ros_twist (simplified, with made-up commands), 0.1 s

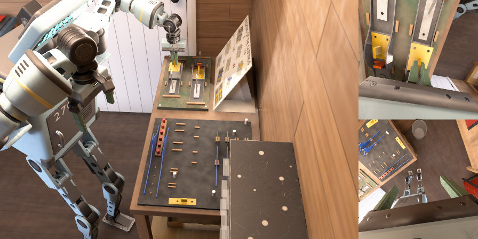R 396 -171 490, 0 0 -100, 0 -100 0, 110. L 194 594 99, 2 -5 -100, -93 -37 0, 5. Base. Camera 932 -653 1124, -36 61 -70, 88 47 -5

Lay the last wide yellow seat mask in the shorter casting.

right_twist: {linear: {x: 0.000, y: 0.000, z: 0.000}, angular: {x: 0.00, y: 0.00, z: 0.00}}
right_gripper: {position: 0.110}
left_twist: {linear: {x: 0.000, y: -0.001, z: -0.020}, angular: {x: 0.04, y: 0.01, z: 0.04}}
left_gripper: {position: 0.000}
cmd_vel: {linear: {x: 0.000, y: 0.000}, angular: {z: 0.00}}
